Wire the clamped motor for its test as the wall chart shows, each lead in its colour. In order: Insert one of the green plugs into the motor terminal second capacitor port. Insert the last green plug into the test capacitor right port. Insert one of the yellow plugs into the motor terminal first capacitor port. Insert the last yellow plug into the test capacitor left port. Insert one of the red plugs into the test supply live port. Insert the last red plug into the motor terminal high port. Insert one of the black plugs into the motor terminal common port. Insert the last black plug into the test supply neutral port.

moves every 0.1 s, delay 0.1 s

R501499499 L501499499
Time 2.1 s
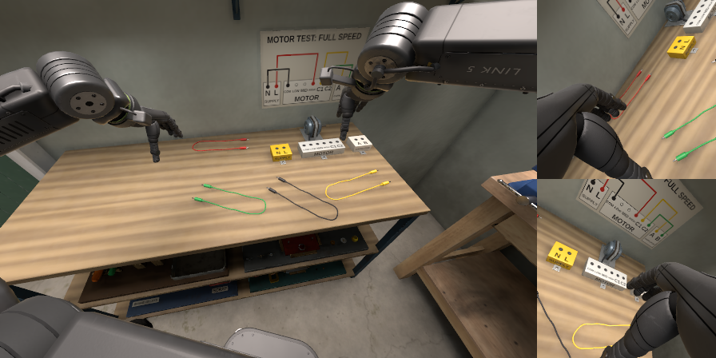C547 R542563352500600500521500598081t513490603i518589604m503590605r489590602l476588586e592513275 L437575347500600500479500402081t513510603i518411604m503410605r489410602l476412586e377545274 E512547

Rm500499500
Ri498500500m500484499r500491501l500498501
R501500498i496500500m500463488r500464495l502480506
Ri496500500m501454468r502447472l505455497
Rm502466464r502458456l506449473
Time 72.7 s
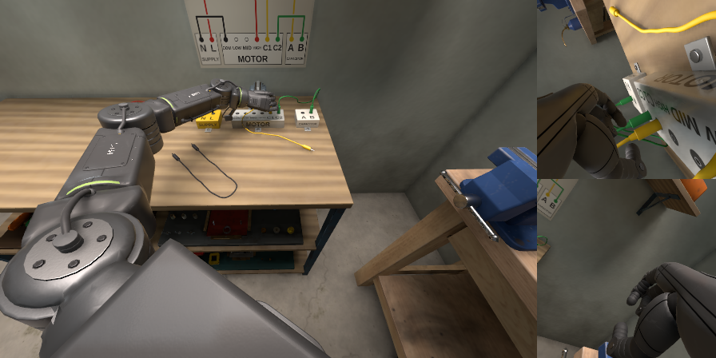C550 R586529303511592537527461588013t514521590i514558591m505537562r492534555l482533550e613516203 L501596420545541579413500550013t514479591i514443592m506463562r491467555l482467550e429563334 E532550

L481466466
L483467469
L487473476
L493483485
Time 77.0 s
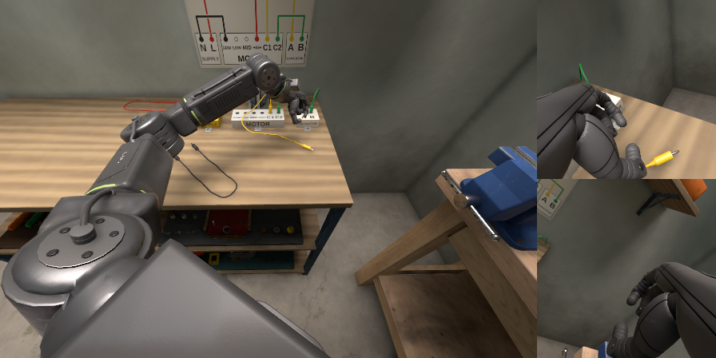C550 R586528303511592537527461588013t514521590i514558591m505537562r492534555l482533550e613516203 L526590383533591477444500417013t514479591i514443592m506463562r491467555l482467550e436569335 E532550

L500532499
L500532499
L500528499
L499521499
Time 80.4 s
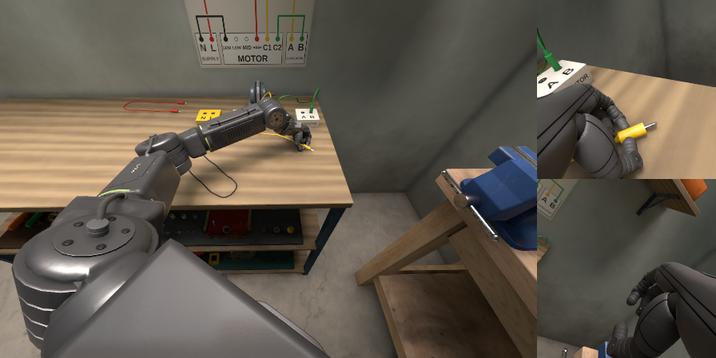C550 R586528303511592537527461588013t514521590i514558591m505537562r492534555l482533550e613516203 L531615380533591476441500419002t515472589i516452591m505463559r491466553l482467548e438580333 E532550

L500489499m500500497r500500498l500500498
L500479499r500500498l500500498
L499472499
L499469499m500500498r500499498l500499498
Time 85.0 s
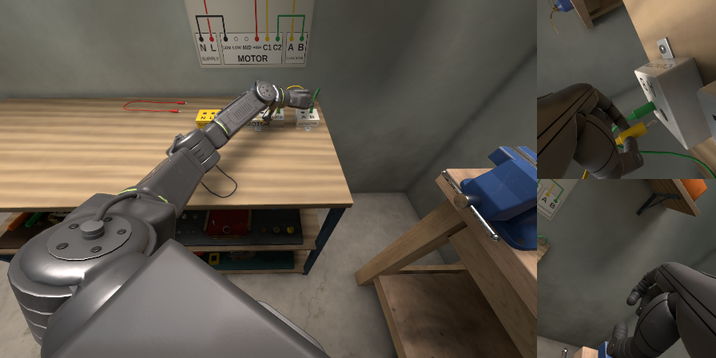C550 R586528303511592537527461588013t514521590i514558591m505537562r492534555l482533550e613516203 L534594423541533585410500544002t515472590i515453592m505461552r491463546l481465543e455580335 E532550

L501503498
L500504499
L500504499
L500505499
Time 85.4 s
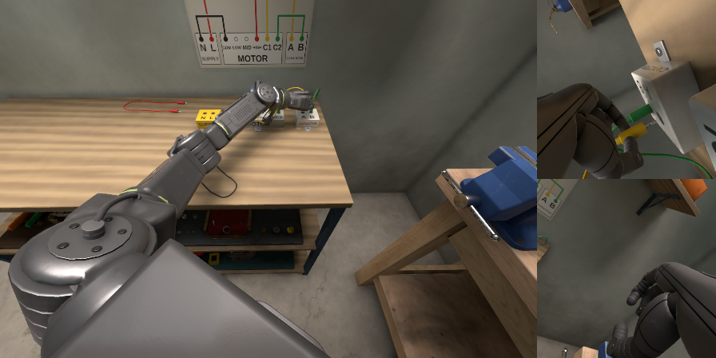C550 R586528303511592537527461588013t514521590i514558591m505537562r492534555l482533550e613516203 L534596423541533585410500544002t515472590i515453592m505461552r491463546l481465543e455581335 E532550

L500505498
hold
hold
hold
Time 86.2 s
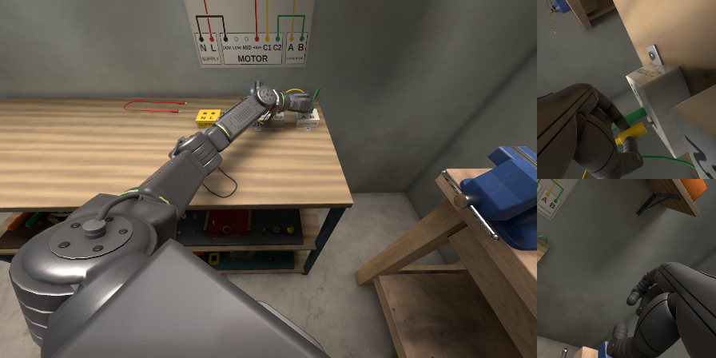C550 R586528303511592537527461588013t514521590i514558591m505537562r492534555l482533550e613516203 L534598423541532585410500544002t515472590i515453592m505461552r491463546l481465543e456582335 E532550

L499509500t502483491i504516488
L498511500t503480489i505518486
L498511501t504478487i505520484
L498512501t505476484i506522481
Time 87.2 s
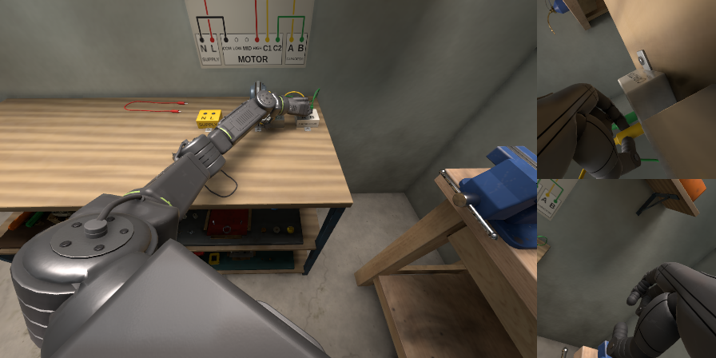C550 R586528304511592537527461588013t514521590i514558591m505537562r492534555l482533550e613516204 L534601424541532585410501543001t513471589i515453591m505461552r491464547l482465543e458583335 E532550

L499501501
L499499501
L499497501t504481489i504519486
L499497501t501493497i501507496
Lt499500500i500500501
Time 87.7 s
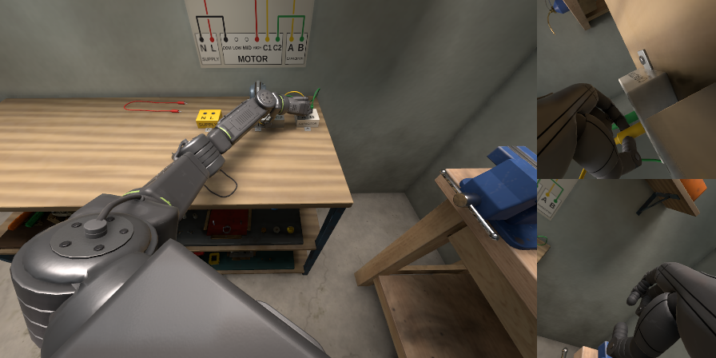C550 R586528303511592537527461588013t514521590i514558591m505537562r492534555l482533550e613516204 L534600424541533585410500544001t514471590i516453591m505461552r491464547l482465543e457583334 E532550

Lt499501500i500499500
Lt499502500i500499500
Lt499502500i500499500
Lt499505500i499494499m500501502r500500501l500500501
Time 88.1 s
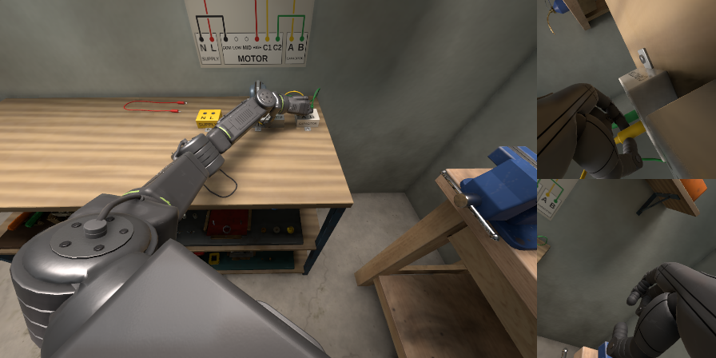C550 R586528303511592537527461588013t514521590i514558591m505537562r492534555l482533550e613516203 L534600424541533585410500544004t514473590i515450592m505461552r491464547l482465543e457583334 E532550

Lt500507500i499490499m500502506r500502503l500501503
Lt500504501i499493500m500502506r501503504l501503503
Lm500501506r501502504l500501503
L499499498m500500504r500500505l500500502
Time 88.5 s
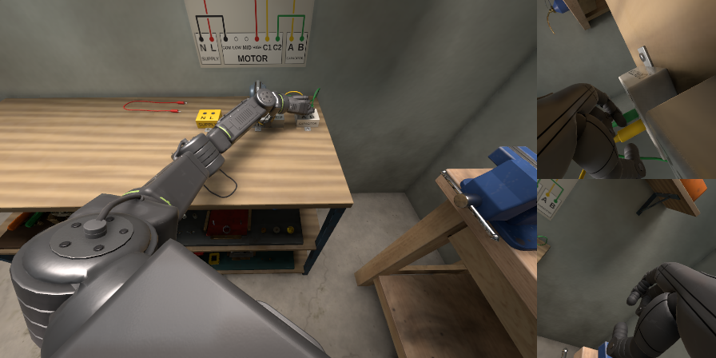C550 R586528303511592537527461588013t514521590i514558591m505537562r492534555l482533550e613516203 L533600424541533585410500544014t514479590i514442591m505464557r491466550l482466545e457583334 E532550

L498498496t501500500m500500503l500500501e496498501
L497496493i500501500l501501503e490498500
L494493488r500500501l501500501
L492489483l500500501
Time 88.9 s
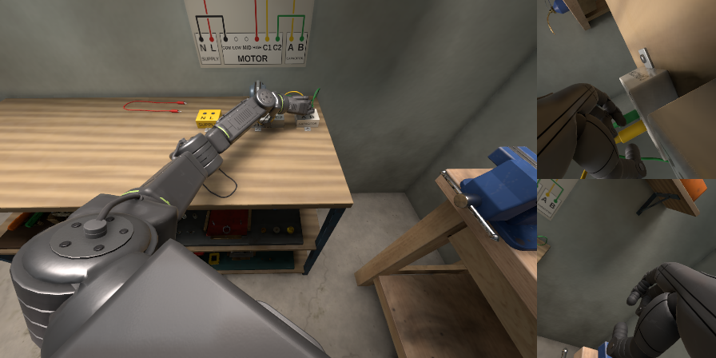C550 R586528303511592537527461588013t514521590i514558591m505537562r492534555l482533550e613516203 L533600423541533585410500543013t514479591i514442592m505464562r492466555l482467548e455582334 E532550

L488480477l500500501
L487472472
L486465470
L487463471m500500501
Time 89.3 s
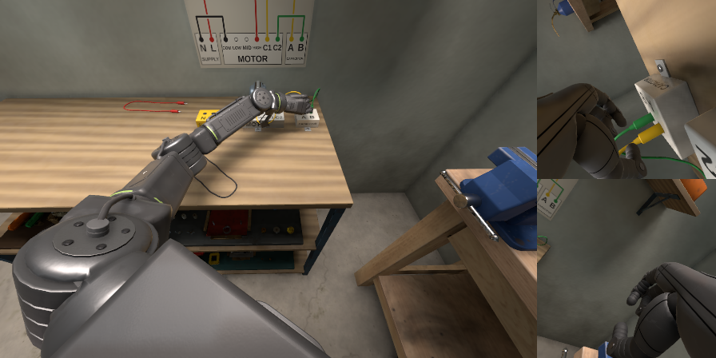C550 R586529303511592537527461588013t514521590i514558591m505537562r492534555l482533550e613516203 L530595417541533585410500543013t514479591i514443592m505464562r492466555l482467549e444582333 E532550

L489468476
L492476483
L496485490
L498492495
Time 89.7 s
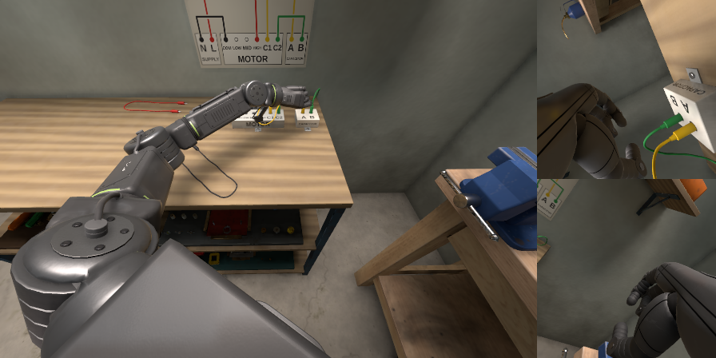C550 R586529303511592537527461588013t514521590i514558591m505537562r492534555l482533550e613516203 L526585409541533585410500543013t514479591i514443592m505464563r492466555l482467549e434576333 E532550

hold
hold
hold
L501502502
L503507506499500501500
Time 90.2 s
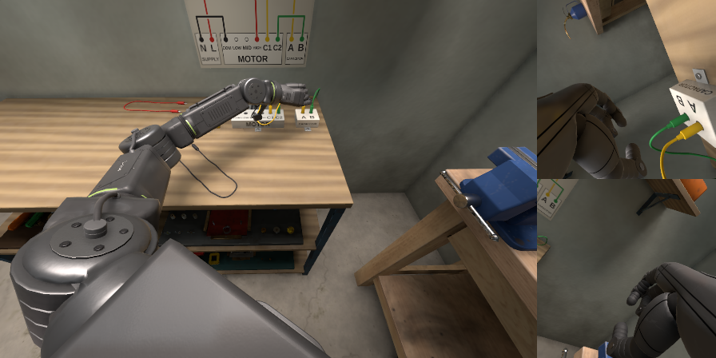C550 R586529303511592537527461588013t514521590i514558591m505537562r492534555l482533550e613516203 L526583408541533585410500544013t514479591i514443592m505464563r492466555l482467549e433575333 E532550

L507514512497499501500
L509520517496499502500e524503506
L510523521496499502500
L510524521496499503500
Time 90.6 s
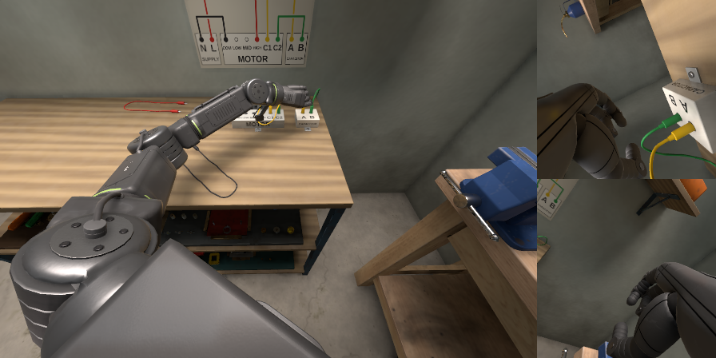C550 R586529303511592537527461588013t514521590i514558591m505537562r492534555l482533550e613516203 L528587412541535584410500543013t514479591i514443592m505464563r492466555l482467549e437577334 E532550

L509520518496499502500
L507515513t500497500i500503500
L505509509498499501500t500498499i500502499
L503505507t500494498i501505498m500500498r500500499l500500499
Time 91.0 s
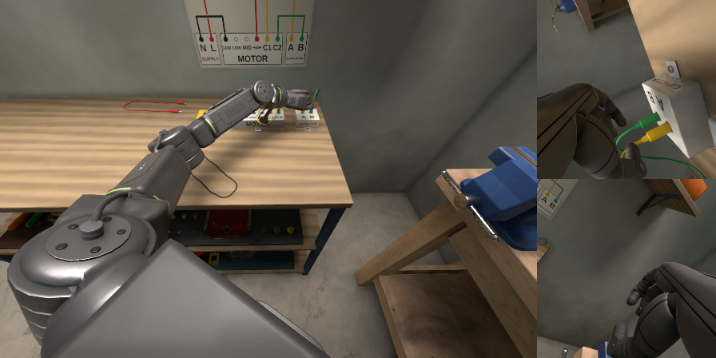C550 R586528303511592537527461588013t514521590i514558591m505537562r492534555l482533550e613516203 L531594418539540583410500543012t514478591i514443592m505464563r492466555l482467549e446578335 E532550

L503503507t500498500i500501500m500499500r500500501l500500501
L504502509t500497499i500504499m500500499r500500499l501500500
L504502508t500501501i500500501m500500501r500500501l501500501
L503501507t500501500i500501500r500500499
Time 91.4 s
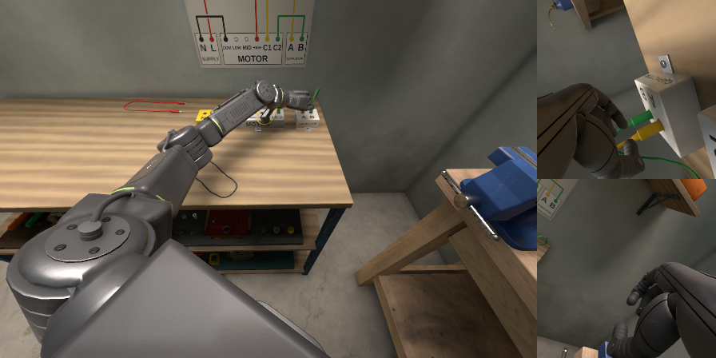C550 R586528303511592537527461588013t514521590i514558591m505537562r492534555l482533550e613516203 L532596421538541583409500542007t514474590i515447591m505464562r492466555l482467550e451578336 E532550

L502500503t501496499i501505499m500500499r500500498l500500499
Lt500496501i500504501m500499500r500500501l499500500
Lt500497501i500504501r500500501l500500501
L500499499t499498501i500504501m500500501l500500501
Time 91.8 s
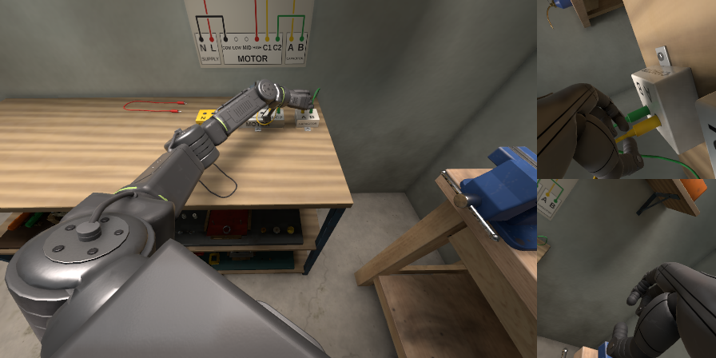C550 R586528303511592537527461588013t514521590i514558591m505537562r492534555l482533550e613516203 L533596423538541583409500542002t515472590i515451591m506464561r492466554l482467549e454578336 E532550

L500500499t500498500i501505500
L500501499t500497500i501505500
Lt500496500i500499500
L499502499t500498499i500503499
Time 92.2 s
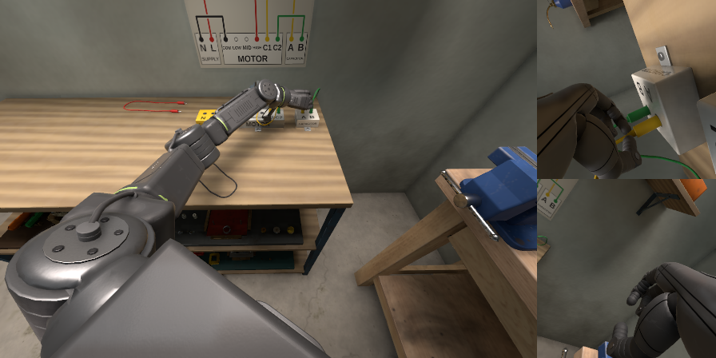C550 R586528303511592537527461588013t514521590i514558591m505537562r492534555l482533550e613516203 L533596423538541583409500542000t514470591i516455592m506464562r492466556l482467550e455578336 E532550

L499504499t501494496i501508495m500500498r500500498l500499498
L499507499t502490494i502512493m500500497l501500498
L499509500t503489493i503512492r500500497l501500498
L499511500m500500497l501500498
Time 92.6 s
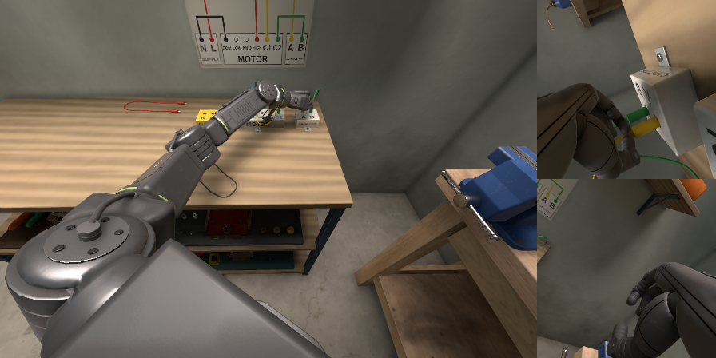C550 R586528303511592537527461588013t514521590i514558591m505537562r492534555l482533550e613516204 L533597423538541583409500542000t514468590i516455592m506464560r492466554l482467549e455578336 E532550

Lt503489494r500500498
Lm500500497r500500498l500500498
L498510500r500500498l500500498
hold
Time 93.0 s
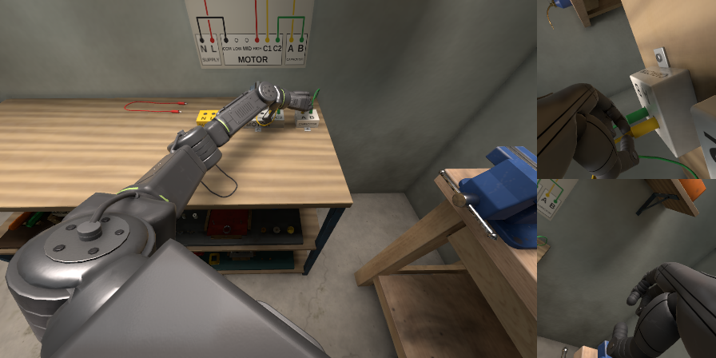C550 R586529304511592537527461588013t514521590i514558591m505537562r492534555l482533550e613517205 L533597424538540583409500542000t513468590i516455592m506463557r492466551l482467546e456579337 E532550

Lm500500498r500500498l500499498
hold
L498509500
L498506500m500499498r500499499l500499499
L498503500
L498500500
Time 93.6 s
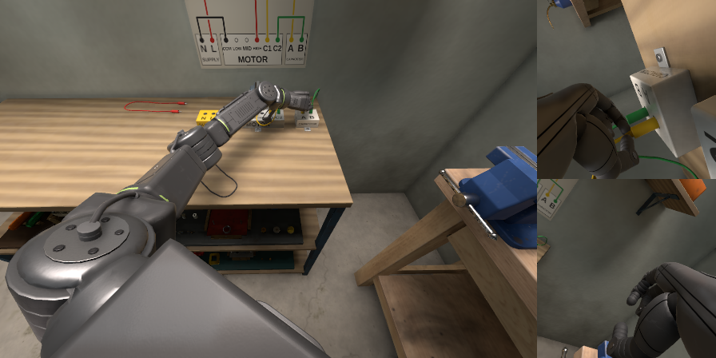C550 R586529304511592537527461588013t514521590i514558591m505537562r492534555l482533550e613516204 L533597424538540583409500542000t513468590i516455592m506463554r492466548l482465544e456578337 E532550

L498499500t503491496i502510494
Lt502499499i501501497m500501504r500500502l500500501
Lt501507501i499491500m500500505r500501503l501502505
Lt501511502i498488500m500502507r500501506l500501504
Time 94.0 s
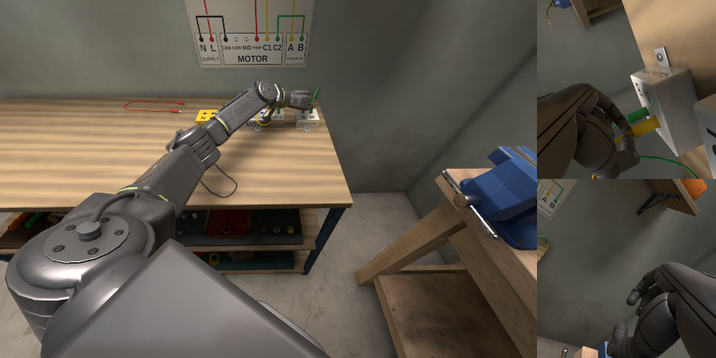C550 R586528303511592537527461588013t514521590i514558591m505537562r492534555l482533550e613516204 L533597423538541583409500542000t514469589i516454591m506463555r492466549l482465544e455578336 E532550

Lt500511502i498488501m499500506
Lt500505500i499494500r500499503l500500501
Li500499500m500499502r500500501l500500501
Lr500500501l500501502
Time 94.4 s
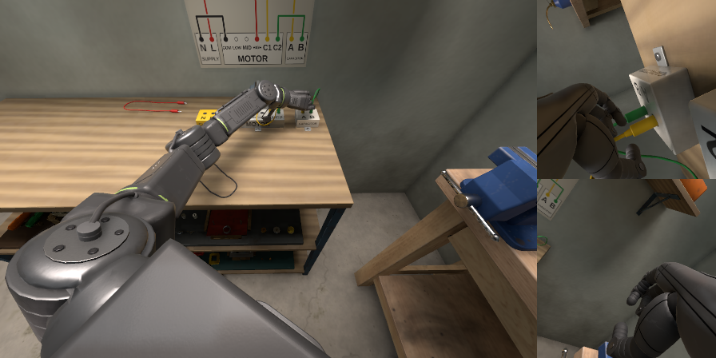C550 R586528303511592537527461588013t514521590i514558591m505537562r492534555l482533550e613516203 L533597423538541583409500542014t514479591i514442592m505463562r492466555l482467548e455578336 E532550

L499498497l500500501
L497497494l500500501
L494493487
L490487479
L487478471
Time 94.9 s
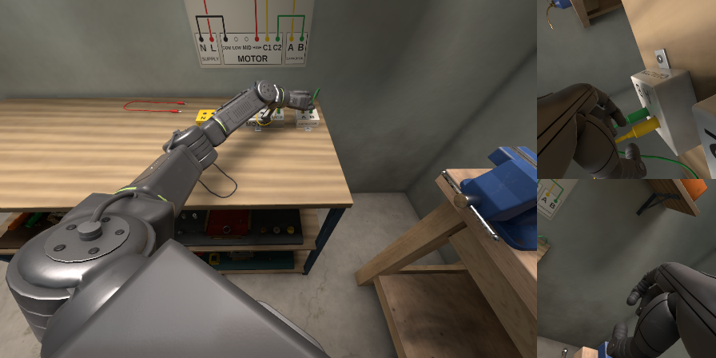C550 R586528303511592537527461588013t514521590i514558591m505537562r492534555l482533550e613516203 L532596422538541583409500542013t514479590i514442592m505463562r492467555l482467549e452578336 E532550

L484469465e453485496
L485466465
L487469470
L491478479
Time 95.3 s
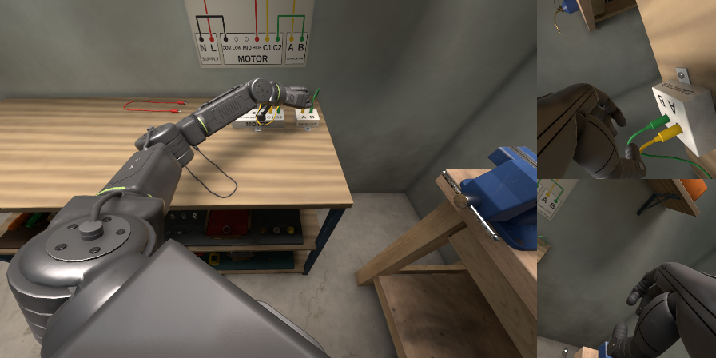C550 R586528303511592537527461588013t514521590i514558591m505537562r492534555l482533550e613516203 L528588412538541583409500541013t514479590i514442592m505463562r492467555l482467550e438575334 E532550

hold
hold
hold
L500498499
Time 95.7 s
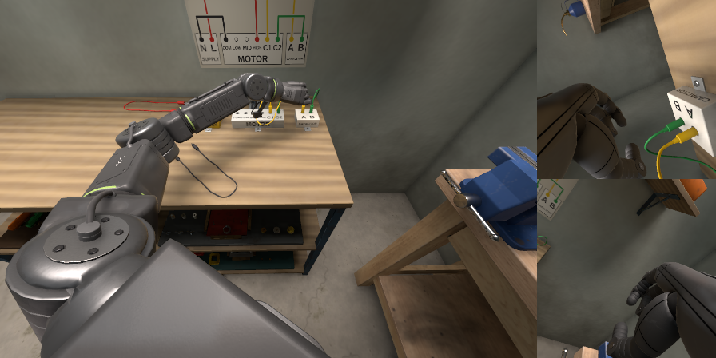C550 R586528303511592537527461588013t514521590i514558591m505537562r492534555l482533550e613516203 L525583407538541583409500542013t514479590i514442592m505463562r492467555l482467550e433572334 E532550

hold
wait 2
L500496496
L500493492
L500490489
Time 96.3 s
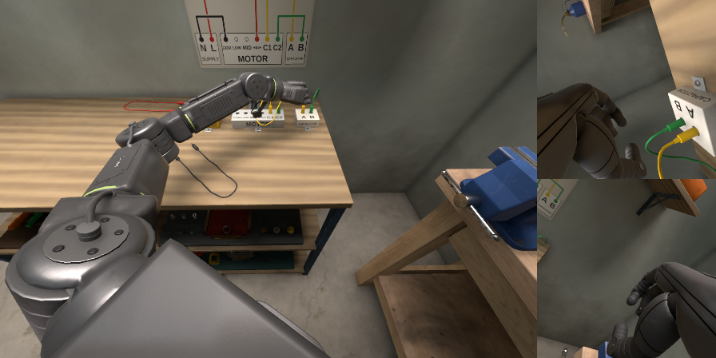C550 R586528303511592537527461588013t514521590i514558591m505537562r492534555l482533550e613516203 L526583407538541583409500542013t514479590i514442592m505463562r492467555l482467550e433572334 E532550

L500489488
L500488488
L500489490
L499492493
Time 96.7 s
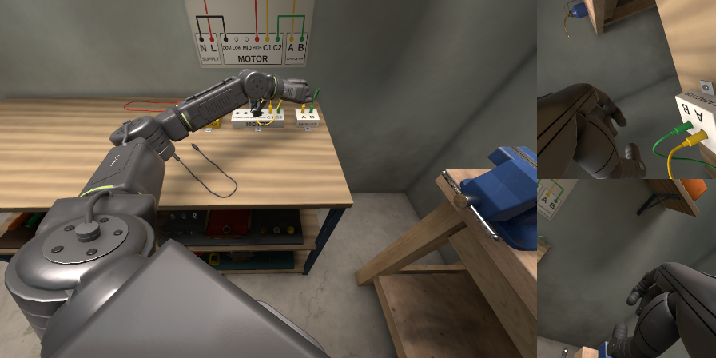C550 R586528303511592537527461588013t514521590i514558591m505537562r492534555l482533550e613516203 L526579404538541583409500542013t514479590i514442592m505463562r492467555l482467550e430570333 E532550

hold
hold
hold
hold
B499506501
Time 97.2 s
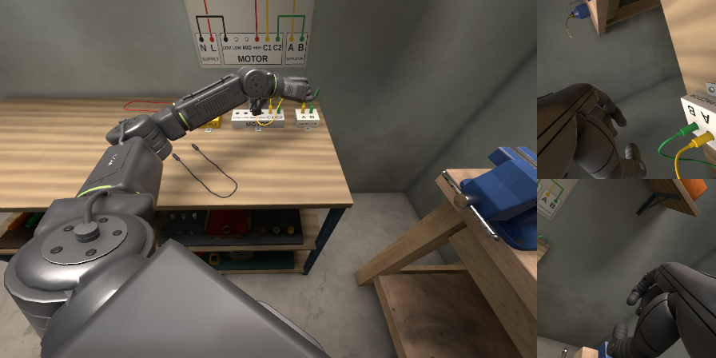C550 R586528303511592537527461588013t514521590i514558591m505537562r492534555l482533550e613516203 L525578402538541583409500542013t514479590i514442592m505463562r492467555l482467550e430570333 E532550

B498517503
B497529505
B496540507
L496501501 B495550509
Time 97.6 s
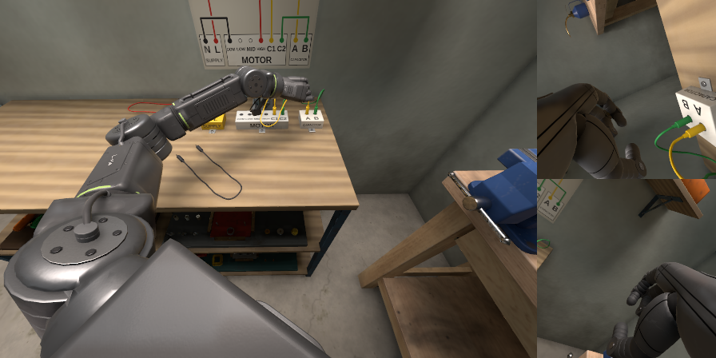C550 R585529303511592537528461588013t514521590i514558591m505537562r492534555l482533550e611516204 L525577403538541583409499542013t514479590i514442592m505463562r492467555l482467550e428570334 E532550

B494557510
B493562510
B492565511
B492566511
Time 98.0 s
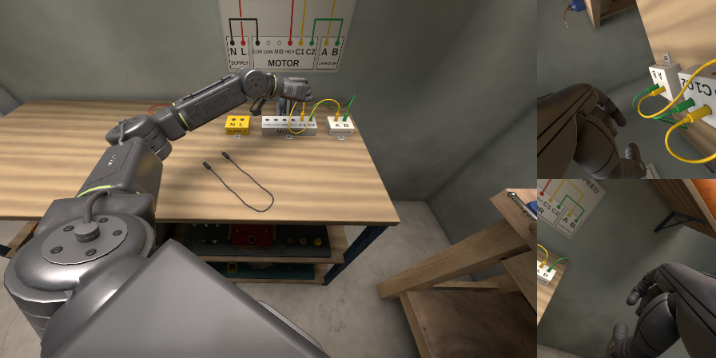C550 R586529303511592537527461588013t514521590i514558591m505537562r492534555l482533550e613516203 L525578402538541583409500542013t514479590i514442592m505463562r492467555l482467550e429570333 E532550

B493563511
L500499499 B494559511
B494553510
B495545508
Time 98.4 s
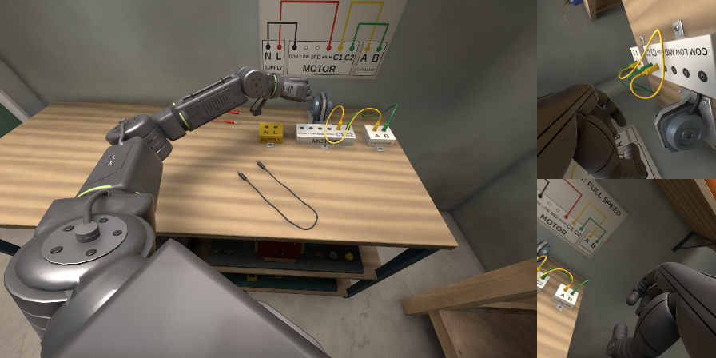C550 R586528303512592537527461588013t514521590i514558591m505537562r492534555l482533550e614516203 L526578402538541583409500542013t514479590i514442592m505463562r492467555l482467550e430570333 E532550

B496534506
B497523504
B499511502
hold
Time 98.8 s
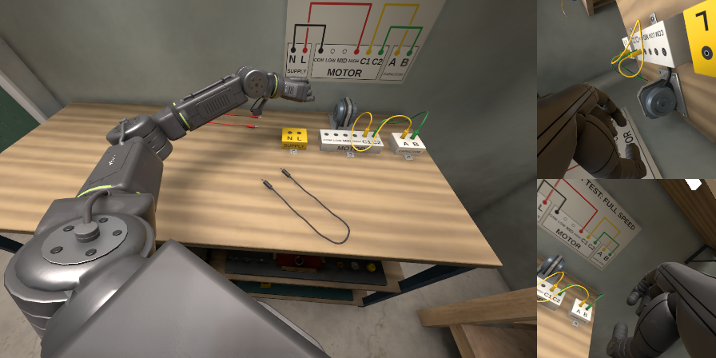C551 R586528303512592537527461588013t514521590i514558591m505537562r492534555l482533550e614517202 L526578402538541583409500542013t514479590i514442592m505463562r492467555l482467550e431570333 E532550

hold
hold
hold
hold
